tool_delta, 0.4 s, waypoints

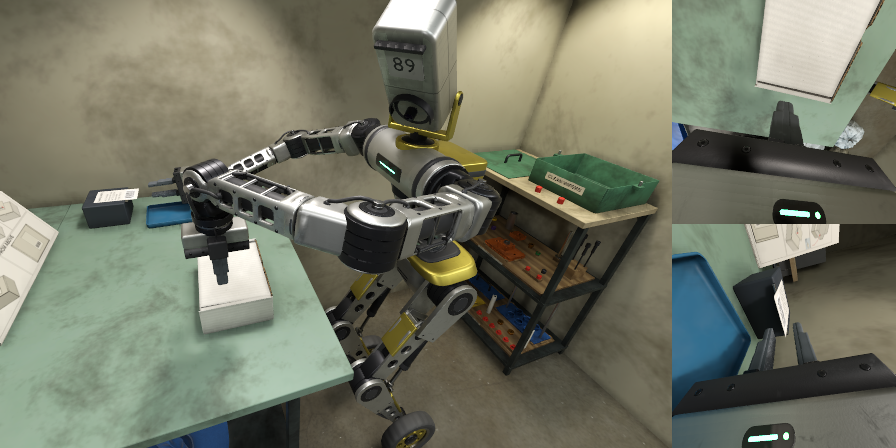R -552 514 989, -96 10 -27, -10 -99 -3, 26. L -195 453 514, 0 100 1, 93 -1 36, 0. Base. Camera 599, 4 52 85, 100 -7 0

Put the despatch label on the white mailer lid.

R501500551 L500500500500500500500 B500500500
